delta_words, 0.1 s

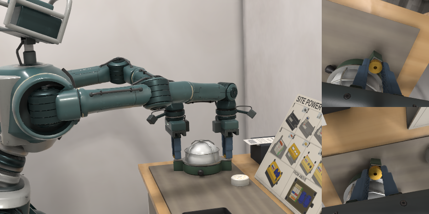R 197 479 1701, 0 100 0, 19 0 -98, 24. L 29 480 1727, 1 100 0, -20 0 98, 25. Base. Camera 545, -1 18 98, 100 5 0

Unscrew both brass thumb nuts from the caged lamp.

R right 1 near 1 ccw 26 open 10 L right 0 tipnear 1 ccw 26 open 15
